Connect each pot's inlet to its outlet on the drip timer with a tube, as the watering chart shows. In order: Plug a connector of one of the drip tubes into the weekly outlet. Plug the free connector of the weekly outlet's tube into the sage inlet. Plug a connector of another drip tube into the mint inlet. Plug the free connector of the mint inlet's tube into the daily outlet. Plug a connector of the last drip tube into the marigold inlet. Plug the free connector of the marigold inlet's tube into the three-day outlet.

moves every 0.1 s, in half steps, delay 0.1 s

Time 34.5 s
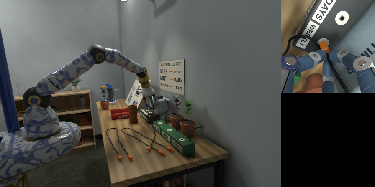C510 R515568510525596509588473538006t500488646i508505647m490506647e444480451

Rt500505500i494497499m506497499
Rt500505500i493496499m503499499
Rt500505500i497499499
R500506500t500507499
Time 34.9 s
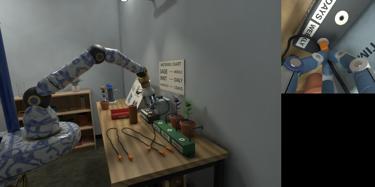C510 R515567510525596510588473538002t500492648i507504649m490505648e444480451

R500510500t500503498i494496497m506497497
R499516498t500512492i481487487m519489488
R499522498500502500500t500521485i470481475m530482477
R500528500498508501500t500527481i465479467m536479469
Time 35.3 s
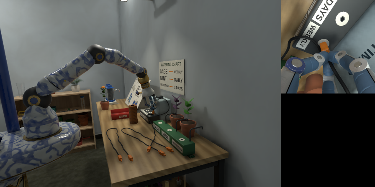C510 R515568510526596510588473538000t500494647i505504648m490506648e444480452

R500532500498512501500t500526482m535479470
R499538498500518503500
R500542497500522503500m534478471
R503546498497524502500t500522486i470479473m531479476
